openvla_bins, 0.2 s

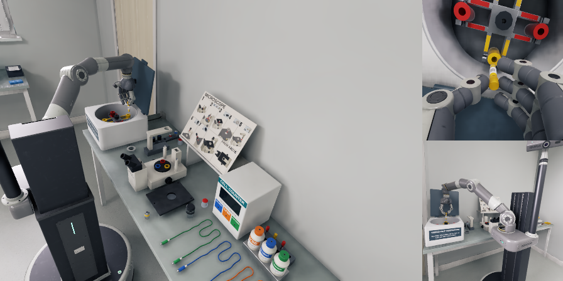R -568 -269 1739, -13 81 57, -73 -47 50, 11, tips 0 -17 176, 30 15 177, 0 18 179, -30 14 177. Base. Camera 1844, 12 -82 -56

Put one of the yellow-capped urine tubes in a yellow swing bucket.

126 129 128 128 128 128 0 128 128 128 128 128 128 128 128 128 128 128 128 128 128 128
